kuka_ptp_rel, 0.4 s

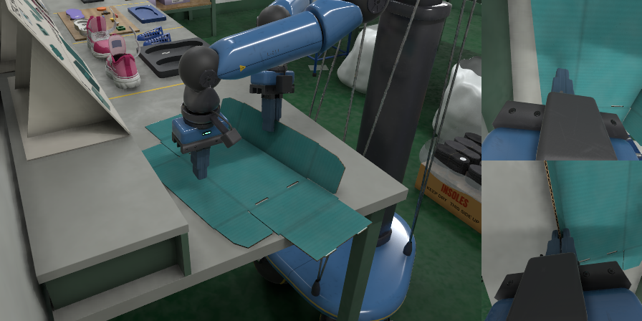R joints -38 -6 99 6 -73 -60, 378 40 63, 21 28 -94, 97 9 25, 7. L joints -12 30 49 6 -78 -83, 592 87 50, 1 -10 -99, -100 7 -1, 0. Torso joints 815. Base. Camera 931 723 558, -47 -68 -56, -83 56 0

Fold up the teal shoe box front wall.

R: PTP_REL {A1 -4.65, A2 -5.03, A3 5.13, A4 -2.00, A5 0.57, A6 5.31}
R: GRIP(0.3)
L: PTP_REL {A1 -0.01, A2 -0.12, A3 0.26, A4 -0.01, A5 -0.11, A6 0.03}
